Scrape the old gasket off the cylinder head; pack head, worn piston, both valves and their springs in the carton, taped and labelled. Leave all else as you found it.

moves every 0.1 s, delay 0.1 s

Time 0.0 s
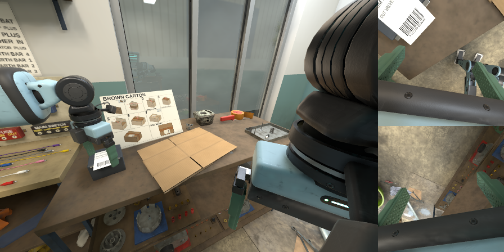C526 R530554271500600500410500544110e600514241 L430570330500600499590500457110e370522283 E526526

hold
R500498500e500502502 L500498500
R500493500e499507507 L500493500e500490498
R500486500e498506509 L500486500e501481496
R500480499e496501508 L500479500e501475496
R500475499501500500500e495495507 L500474500501500500500e502472495
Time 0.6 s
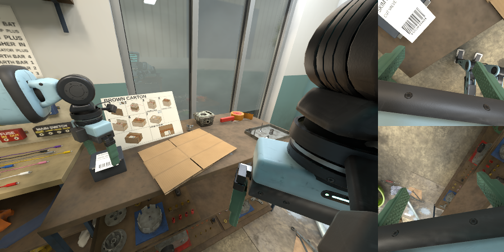C526 R530553272500600500410500544110e600520244 L430569331500600499590500457110e371521283 E526526

R500477500e496492505 L500476500e501473496
R500479500e496490503 L500478500e501474497
R500478500e496487502 L500478500e502474497
R500480500e496487502 L500480500e502476497
R500482500e496488502 L500482500e501478498
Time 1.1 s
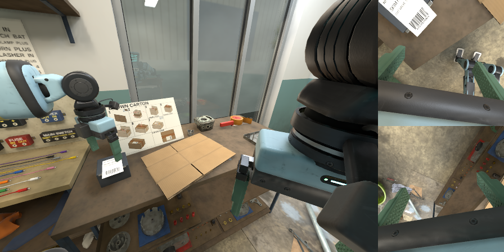C526 R531551274500600501410499544110e599526249 L431568334500600500590500457110e374518284 E526526

R500480500e496487501 L500480500e501477498
R500479500e496486501 L500479500e501476498
R500479500e496485501 L500479500e501475498
R500479500e496484500 L500479500e502474498
R500480501e496485500 L500479500e502475498
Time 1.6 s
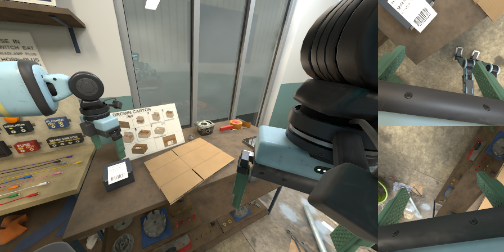C526 R533552277500600501410499544110e599531253 L433568337500600500590500457110e376517286 E526526

R500481501e496487501 L500481500e502476498
R500485500e497489500 L501485501e502477499
R501491500499500500500e499492499 L501492501e502482500
R501498501 L500498500499500500500e501491501
L500501500
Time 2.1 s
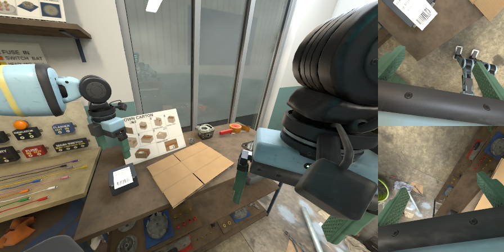C526 R535555281500600500410500544110e599535256 L435571340500600500590500457110e379515288 E526526

hold
hold
hold
hold
L498500501
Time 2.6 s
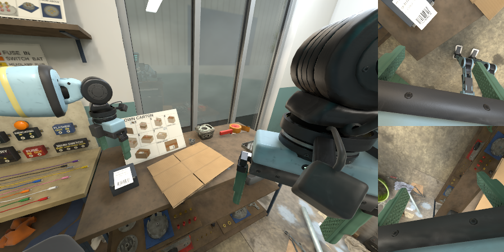C526 R535555281500600500410500544110e599535256 L435572340500600499590500457110e379514289 E526526

L496500502
L493500503501500499500
L490501504501499497500e492507495
L487503506500499497500e491509494
L484504507500499497500e490511494
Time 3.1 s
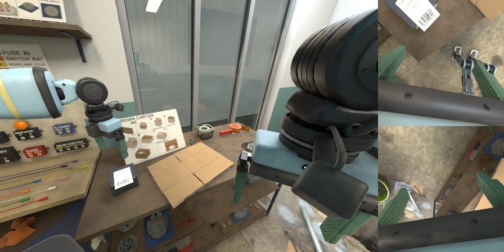C526 R535555281500600500410500544110e599535256 L431573342503600500591497458110e376517287 E526526

L482506508501500496500e488514493
L480507508501500495500e487517493
L479511508500500495500e488521495
L480514509500501495500e488523495
L481517509500502494500e489525496
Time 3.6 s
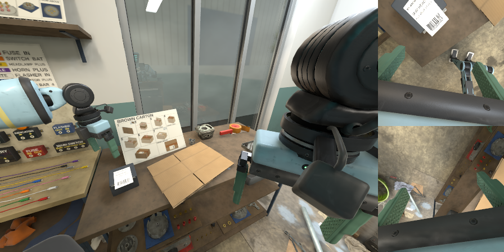C526 R535555281500600500410500544110e599535256 L421577346512599500590489457110e370525284 E526526

L483520509500503494500
L486524508500504494500
L491527509499505493500e495534503
L496529510499507493500e498536506
L502532510500508494500e501534509
